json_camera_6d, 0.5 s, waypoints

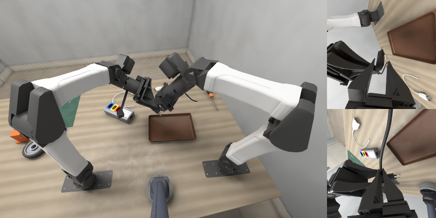R -11 -41 593, -57 41 72, 70 69 17, 7. L -43 -11 585, 87 39 30, -38 14 91, 34. Camera 639, 0 -62 -79
{"right": {"position": [-0.011, -0.041, 0.593], "rotation": [0.427, -0.599, 0.677, 0.705, 0.690, 0.166], "gripper": 0.007}, "left": {"position": [-0.043, -0.011, 0.585], "rotation": [-0.313, 0.909, -0.273, -0.379, 0.144, 0.914], "gripper": 0.034}}

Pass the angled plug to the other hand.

{"right": {"position": [-0.011, -0.041, 0.593], "rotation": [0.429, -0.598, 0.677, 0.704, 0.691, 0.165], "gripper": 0.000}, "left": {"position": [-0.042, -0.012, 0.583], "rotation": [-0.299, 0.918, -0.260, -0.373, 0.138, 0.918], "gripper": 0.021}}
